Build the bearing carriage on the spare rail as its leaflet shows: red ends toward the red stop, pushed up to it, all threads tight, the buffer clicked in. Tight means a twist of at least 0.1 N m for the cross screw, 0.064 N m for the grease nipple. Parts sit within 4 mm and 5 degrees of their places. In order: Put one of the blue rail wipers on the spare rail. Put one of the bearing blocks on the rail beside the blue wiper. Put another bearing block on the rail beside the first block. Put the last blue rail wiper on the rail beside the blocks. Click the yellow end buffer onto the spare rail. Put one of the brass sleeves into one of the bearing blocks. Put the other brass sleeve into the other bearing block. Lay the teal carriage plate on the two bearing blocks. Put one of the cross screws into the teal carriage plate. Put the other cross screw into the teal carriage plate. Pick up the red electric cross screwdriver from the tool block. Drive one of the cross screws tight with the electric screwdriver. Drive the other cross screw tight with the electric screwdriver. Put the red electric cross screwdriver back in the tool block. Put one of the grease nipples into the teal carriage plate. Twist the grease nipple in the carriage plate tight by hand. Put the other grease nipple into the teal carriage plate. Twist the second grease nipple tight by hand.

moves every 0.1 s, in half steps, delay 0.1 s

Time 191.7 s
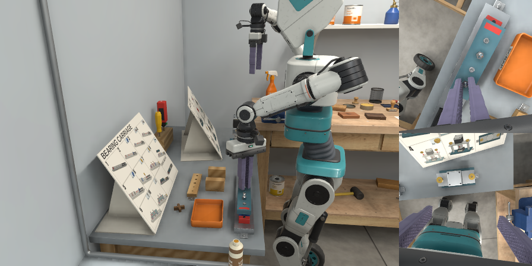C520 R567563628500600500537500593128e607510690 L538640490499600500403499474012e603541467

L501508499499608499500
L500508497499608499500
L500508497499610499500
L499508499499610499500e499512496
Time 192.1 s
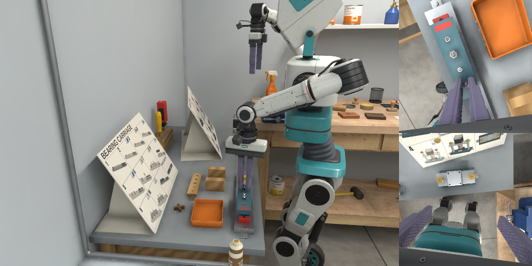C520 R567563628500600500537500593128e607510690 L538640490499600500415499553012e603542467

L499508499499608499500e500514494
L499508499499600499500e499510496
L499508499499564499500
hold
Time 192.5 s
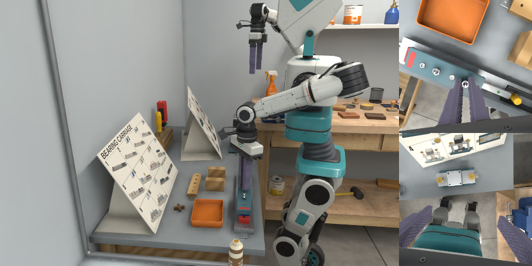C520 R567563628500600500537500593128e607510690 L538640490500600500466500594012e604544466

hold
L499508499500502500500
hold
hold
L499508499500500500510
L499508499500500500508
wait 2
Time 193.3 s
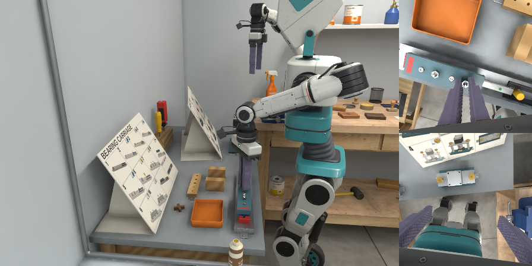C520 R567563628500600500537500593128e607510690 L538640490500600500468500595012e603544466

hold
hold
L500500500500494500500
L500498500500452500500
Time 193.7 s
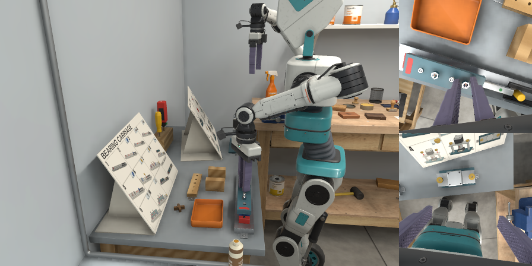C520 R566563628500600500537500593128e607510690 L538641490500600499467500594020e603544466

L501496499500408500500
L501496499501390501500
L500498500501386501500e501496501
L500500500500386500500
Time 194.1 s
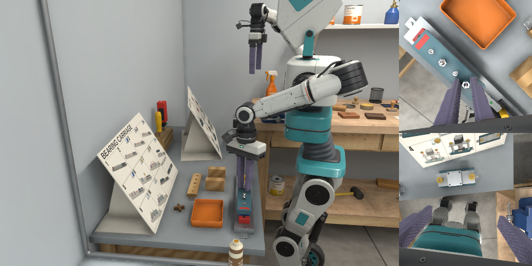C520 R566563628500600500537500593128e607510690 L538640489500600500421500562020e603542467

L500500500500386500500
L501500501499386501500
L501500501499388501500e500494503
L500500500501388501500
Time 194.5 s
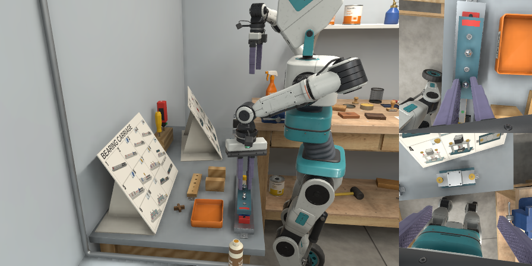C520 R566563628500600500537500593128e607510690 L539640490500600499405500469020e602540467

L500500500501386501500
L500500500500386500500e496494501
L501500501500386500500
L500500500501386501500
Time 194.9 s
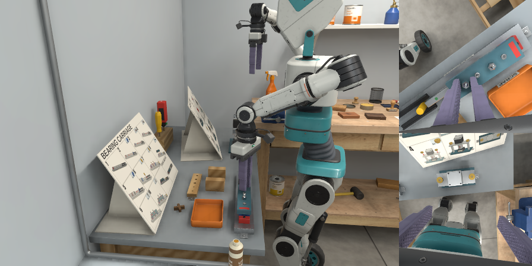C520 R566563628500600500537500593128e607510690 L539640490500600500462500407020e602539468

L500500500499386501500
L499500501499386501500e496492504
L499500501500386500500
L500500500501386501500
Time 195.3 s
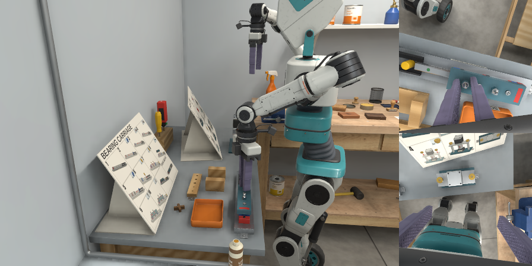C520 R566563628500600500537500593128e607510690 L539640490500600499547499412020e601536469

L500500500501386501500
L501500501500386500500e494492503
L499500501500386500500
L497502500500386500500
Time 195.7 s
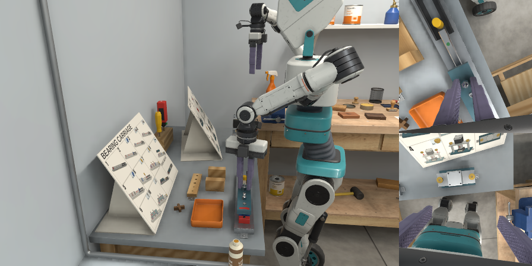C520 R566563628500600500537500593128e607510690 L539640490500600500598500479020e600533470

L499500499500386500500
L500500500500386500500e496486507
L500500500500394500480
L500500500500436500500
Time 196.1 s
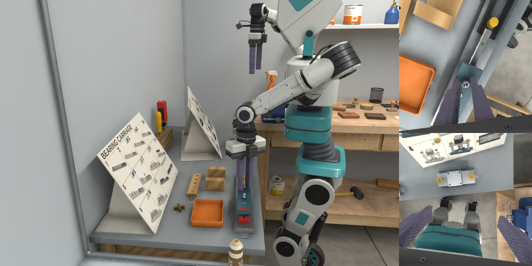C520 R566563628500600500537500593128e607510690 L538641490500600500579500561020e598530472

L500500500500478500500
hold
hold
hold
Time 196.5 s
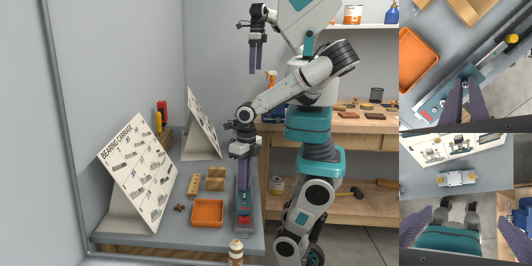C520 R566563628500600500537500593128e607510690 L538640490500600500566500575012e597530472

L500500500500550500500
L500500500500598500500
L501500501500612500500e510518490
L501500501500612500500
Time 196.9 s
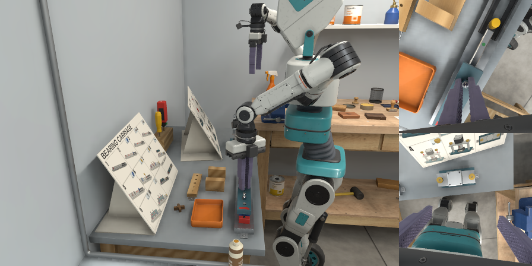C520 R566563628500600500537500593128e607510690 L538640490500600500596500526012e599532471

L501500501500614500500
L501500501500614500500
L500500500499614499500e506518492
L501500499499614499500
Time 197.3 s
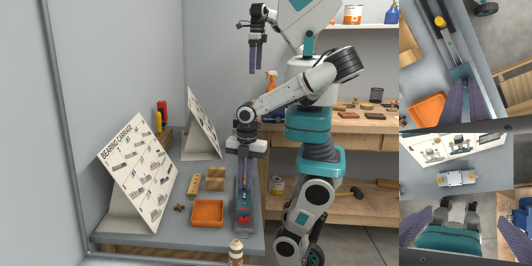C520 R566563628500600500537500593128e607510690 L539640490500600499582500443012e600535469

L501500499500614500500
L501500499500614500500
L501500499499614499500
L501500499499614499500e503514494
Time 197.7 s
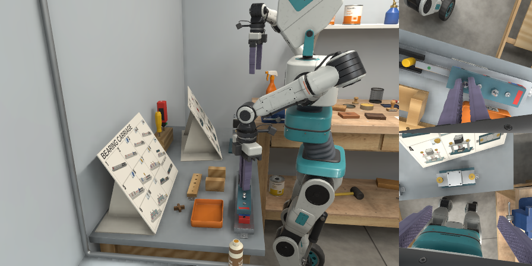C520 R566563628500600500537500593128e607510690 L539640490499600500509500400012e601537469

L501500499499614499500
L500500497499614499500
L500500497499614499500
L500500497499614499500e504514496
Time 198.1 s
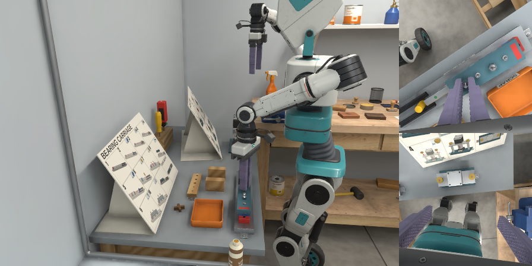C520 R566563628500600500537500593128e607510690 L539640490500600500429500429012e602539468

L499500499499614499500
L499500499499614499500
L499500499500614500500
L499500499500612500500
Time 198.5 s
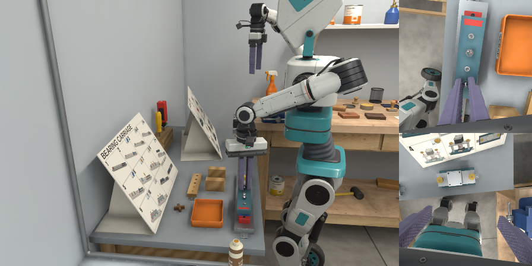C520 R566563628500600500537500593128e607510690 L538641490500600500400500509012e603541467

L499500499499612499500e503512494
L500500500499614499500
L500502500500614500500
L500502500500606500510
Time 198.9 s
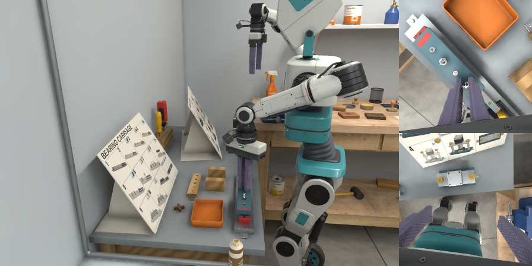C520 R566563628500600500537500593128e607510690 L538641490500600500442500581012e603543466

L500500500499566501508
L500500500497524500500
L500500500499504499500
hold
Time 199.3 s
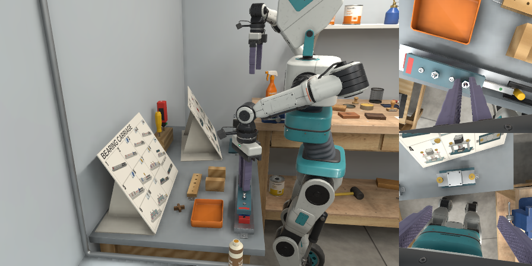C520 R566563628500600500537500593128e607510690 L538641490500600499469500595022e603543466

hold
L500500500500492500500
L500500500500452500500e501502499
L500500500500412500500
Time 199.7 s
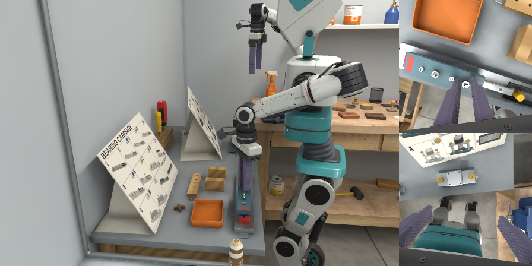C520 R566563628500600500537500593128e607510690 L538641490500600500454500589020e603543466

L500500500500394500500
L500500500500390503500
L501500499500390503500e503496503
L501500499500392500500
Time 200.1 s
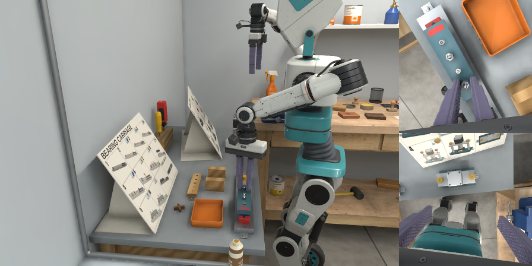C520 R566563628500600500537500593128e607510690 L538641489499600499404500527020e603542467

L500500500500392500500
L501502501501390501500
L501500501501390501500e501494501
L500500500501392501500
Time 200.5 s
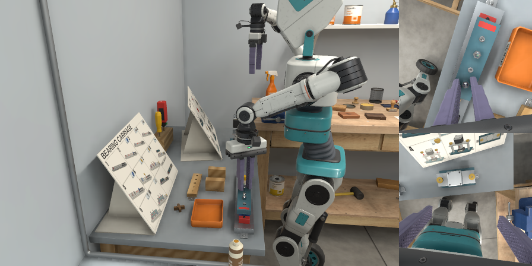C520 R566563628500600500537500593128e607510690 L539641490500600500416500446020e602540467

L500500500500392500500
L500500500500390500500
L499500501500390500500e497494503
L500500500500390500500
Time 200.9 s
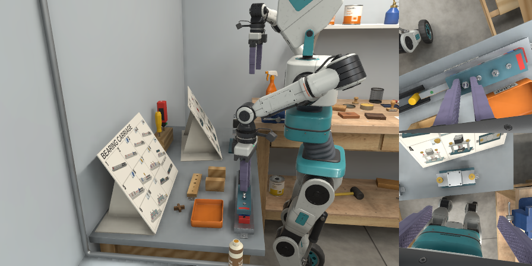C520 R566563628500600500537500593128e607510690 L539641490500600500483500401020e601538468

L500500500499392501500
L500500500499392501500e500488503
L500500503501390501500
L500500500501390501500
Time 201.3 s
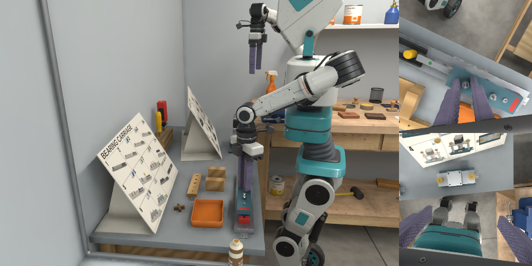C520 R566563628500600500537500593128e607510690 L539641490500600500562500422020e601536469

L500500500500390500500e496492504
L499500501500398500480
L499500501500438500500
hold
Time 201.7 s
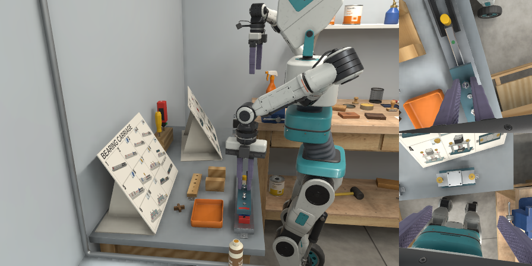C520 R566563628500600500537500593128e607510690 L538641490500600500598500479020e600534470

L500500500500498500500
hold
hold
hold
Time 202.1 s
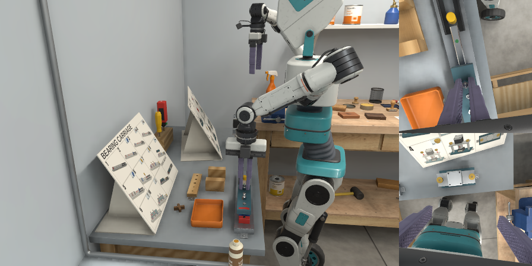C520 R566563628500600500537500593128e607510690 L538641490500600500598500480012e600534470

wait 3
L501500499500546500500
L501500499500592500500
L501500499499608499500
L500500500499608499500e506516492
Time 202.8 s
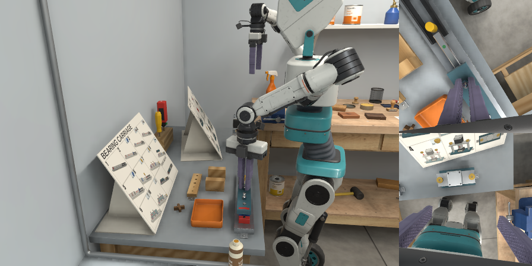C520 R566563628500600500537500593128e607510690 L539641490500600500573500431012e600535469

L500500500500608500500
L500500500500610500500
L500500500500610500500
L500500500499610499500
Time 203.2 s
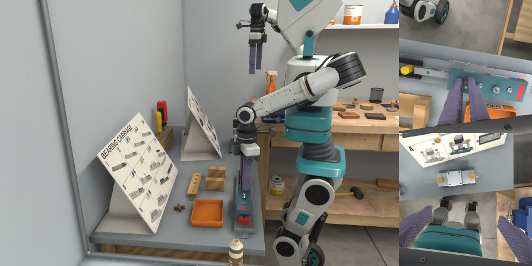C520 R566563628500600500537500593128e607510690 L539641490500600500498500400012e602538468

L500500500499610499500e503512494
L500500500500610500500
L500500500500608500500
L500500500500608500500
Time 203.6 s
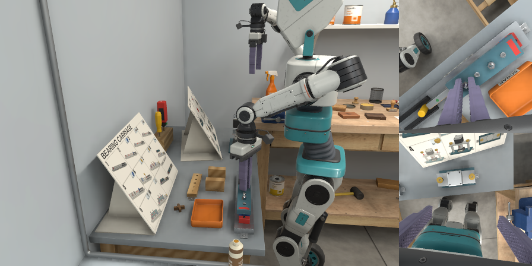C520 R566563628500600500537500593128e607510690 L539641489500600499424499435012e602540467

L500500500499610499500e504512496
L500500500499610499500
L499500501500610497500
L499500501501608499500
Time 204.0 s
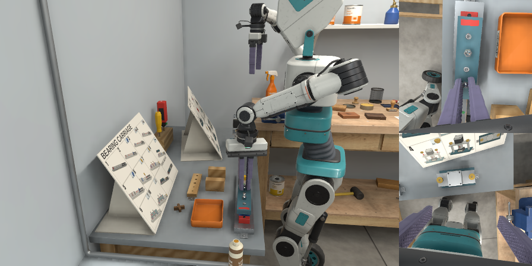C520 R566563628500600500537500593128e607510690 L538641489500600499401500513012e603542467

L500500500500608500500
L500500500500610500500e504512496
L500500500499610499500
L500500500499602499510
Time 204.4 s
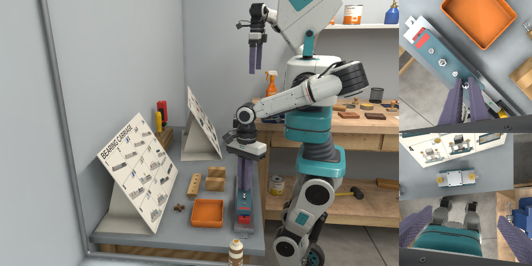C520 R566563628500600500537500593128e607510690 L538641490500600500443500582012e603543466

L500500500499562499508
L500500500500522500500
hold
hold
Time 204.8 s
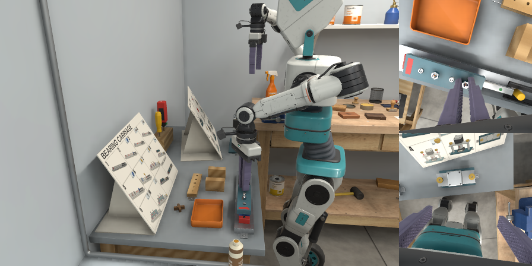C520 R566563628500600500537500593128e607510690 L538641490499600500469500595020e604544466

hold
L500500500499492499500
L501500499500452500500
L501500499500412500500e501498501
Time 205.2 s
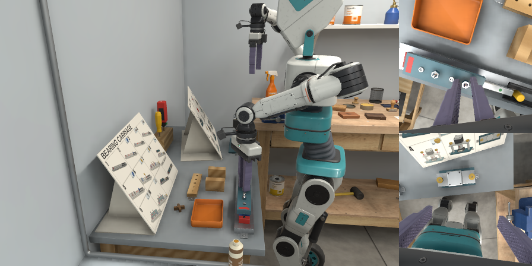C520 R566563628500600500537500593128e607510690 L538641489500600500454500589020e603543466

L500500500500394500500
L499500501500390500500
L500500500500390500500e500494500
L501500499500392503500
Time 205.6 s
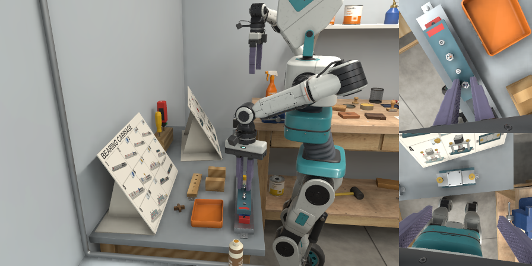C520 R566563628500600500537500593128e607510690 L538641489500600500404500527020e603542467

L503500500500392503500
L501500501500390500500
L499500501500390500500e496496501
L500500500501390501500
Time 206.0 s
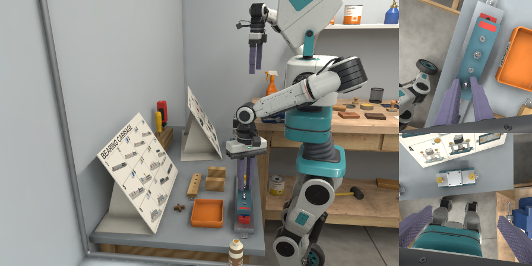C520 R566563628500600500537500593128e607510690 L539641490500600499416500446020e602540467

L500500500501390501500
L500500500500392500500
L500500500500392500500e496496501
L500500500500390500500
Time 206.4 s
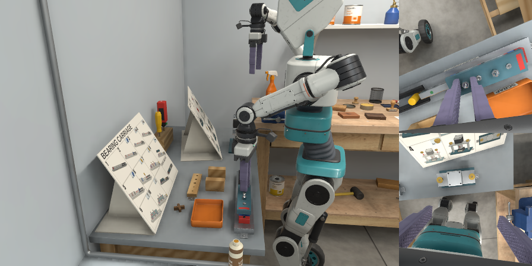C520 R566563628500600500537500593128e607510690 L539641490500600499483500401020e601538468

L500500503500390503500
L500500503499392501500
L500500500500392500500e497494503
L499500499501390501500
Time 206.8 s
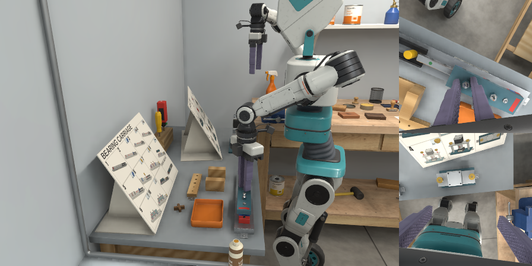C520 R566563628500600500537500593128e607510690 L539641490500600499562500421020e600536469

L499500499501390501500
L500500500500398500480
L499500501500438500500
L501500501500480500500
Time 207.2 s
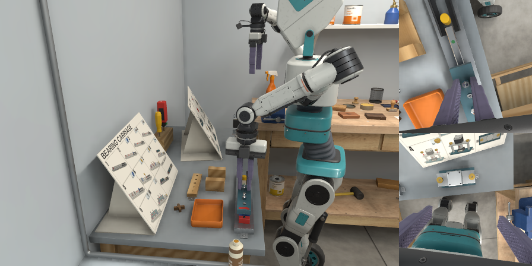C520 R566563628500600500537500593128e607510690 L538641490500600500598500479020e599534470

hold
L500500500500500500500
hold
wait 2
L500500500500548500500e503512494
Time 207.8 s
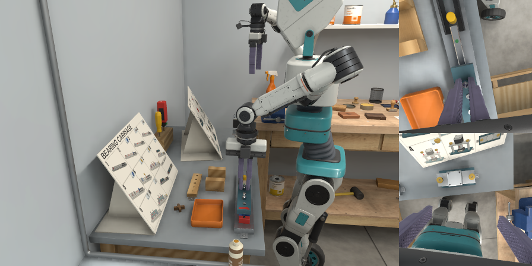C520 R566563628500600500537500593128e607510690 L539641490500600500598500480012e599534470

L501500499499596499500
L501500499499610499500
L501500499500612500500
L501500499500614500500e507514496
